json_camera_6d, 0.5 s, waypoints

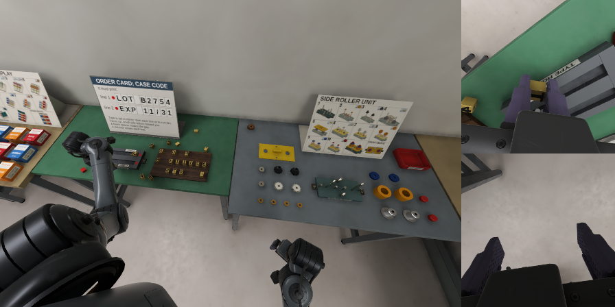R 202 384 638, 0 52 85, 74 57 -35, 94. L -579 63 829, -1 50 87, -61 -69 39, 21. Base. Head 42 59. Camera 1666, 0 -52 -85
{"right": {"position": [0.202, 0.384, 0.638], "rotation": [0.670, -0.633, 0.388, 0.743, 0.571, -0.350], "gripper": 0.094}, "left": {"position": [-0.579, 0.063, 0.829], "rotation": [-0.790, 0.529, -0.310, -0.613, -0.687, 0.390], "gripper": 0.021}, "base": [0.000, 0.000, 0.000], "head": [0.734, 1.021]}

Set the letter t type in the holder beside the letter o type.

{"right": {"position": [0.202, 0.383, 0.638], "rotation": [0.670, -0.633, 0.387, 0.743, 0.571, -0.349], "gripper": 0.094}, "left": {"position": [-0.547, -0.011, 0.876], "rotation": [-0.999, -0.040, 0.037, 0.052, -0.908, 0.415], "gripper": 0.000}, "base": [0.000, 0.000, -0.001], "head": [0.731, 1.022]}
